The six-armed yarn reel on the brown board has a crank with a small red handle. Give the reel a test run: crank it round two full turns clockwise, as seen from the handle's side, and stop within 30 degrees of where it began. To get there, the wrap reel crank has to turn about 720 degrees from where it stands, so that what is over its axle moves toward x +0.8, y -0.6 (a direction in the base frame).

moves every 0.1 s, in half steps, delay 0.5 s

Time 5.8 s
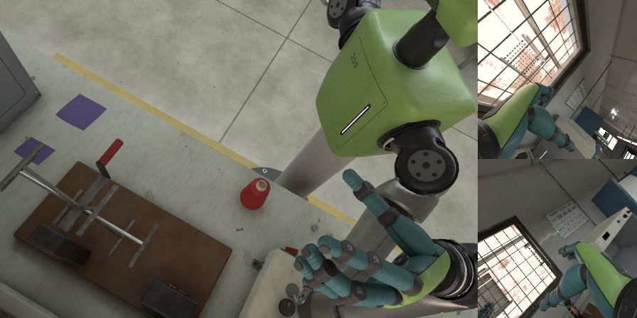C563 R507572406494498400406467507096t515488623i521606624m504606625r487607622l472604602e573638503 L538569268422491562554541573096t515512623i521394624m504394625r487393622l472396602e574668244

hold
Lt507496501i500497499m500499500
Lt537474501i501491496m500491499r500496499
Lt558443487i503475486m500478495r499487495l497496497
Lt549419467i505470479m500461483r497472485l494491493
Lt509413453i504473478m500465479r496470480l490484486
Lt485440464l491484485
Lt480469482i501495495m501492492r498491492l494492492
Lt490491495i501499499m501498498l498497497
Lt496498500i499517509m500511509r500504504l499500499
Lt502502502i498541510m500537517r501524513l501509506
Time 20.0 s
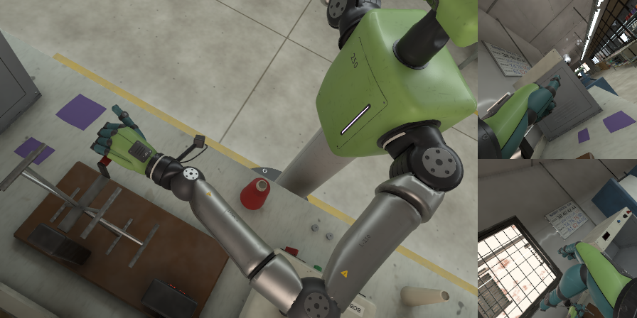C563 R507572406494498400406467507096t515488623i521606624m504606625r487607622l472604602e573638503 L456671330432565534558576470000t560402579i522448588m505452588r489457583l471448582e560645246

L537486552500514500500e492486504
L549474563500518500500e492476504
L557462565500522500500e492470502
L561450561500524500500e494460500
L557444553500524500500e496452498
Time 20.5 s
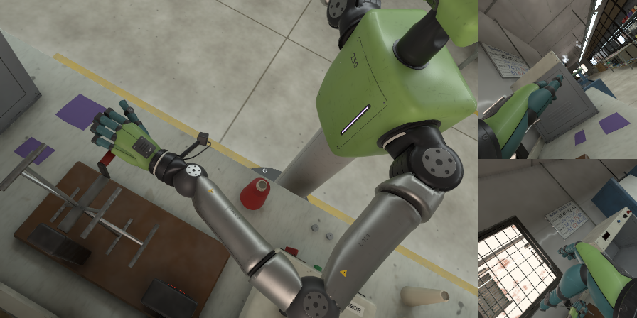C563 R507572406494498400406466507096t515488623i521606624m504606625r487607622l472604602e573638503 L458671334433565536557576469000t565404580i523420605m505416611r487422606l468432591e560644247

L546450539500518500500e498454498
L533460524500512498500
L517478511
hold
L498500500
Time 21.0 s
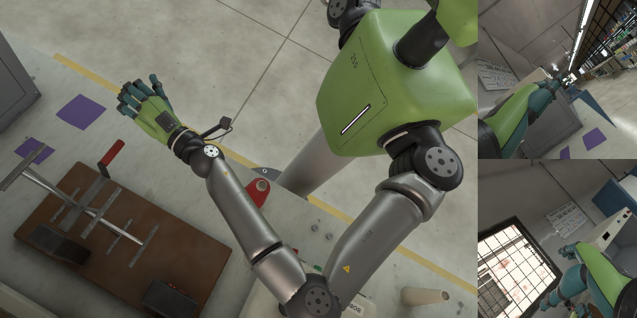C563 R507572406494498400406467507096t515488623i521606624m504606625r487607622l472604602e573638503 L472662351440565547550576459000t565404580i523420605m505416611r487422606l468432591e558638247

hold
hold
hold
hold
hold
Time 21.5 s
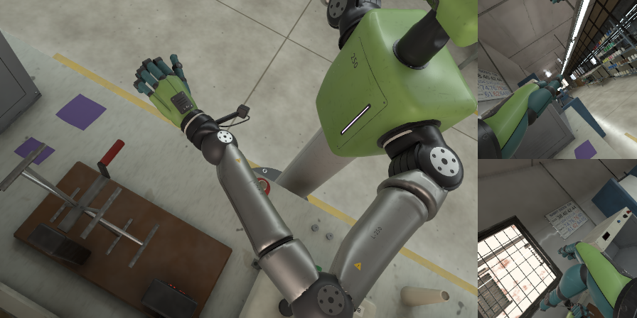C563 R507572406494498400406466507096t515488623i521606624m504606625r487607622l472604602e573638503 L480654357445565553547576454000t565404580i523420605m505416611r487422606l468432591e558629247

hold
hold
hold
hold
hold
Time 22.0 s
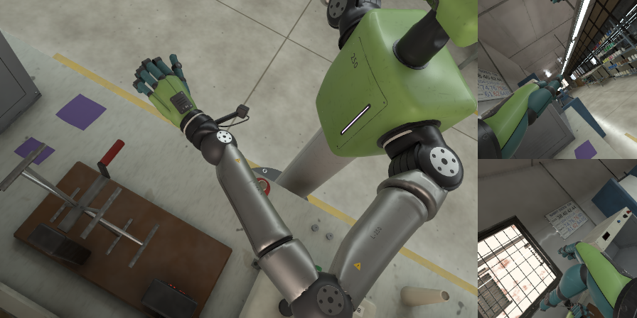C563 R507572406494498400406466507096t515488623i521606624m504606625r487607622l472604602e573638503 L479654357445565553547576455000t565404580i523420605m505416611r487422606l468432591e557629247

hold
hold
hold
hold
hold
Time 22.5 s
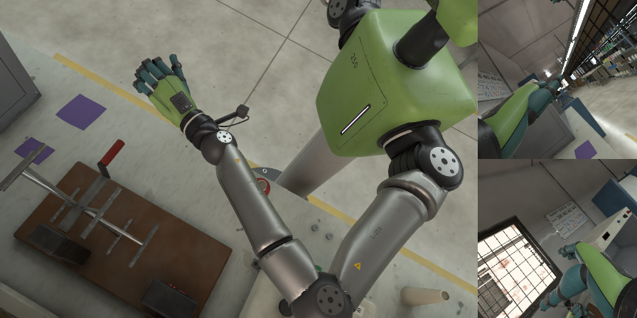C563 R507572406494498400406467507096t515488623i521606624m504606625r487607622l472604602e573638503 L479654357445565553547576455000t565404580i523420605m505416611r487422606l468432591e557629247

done
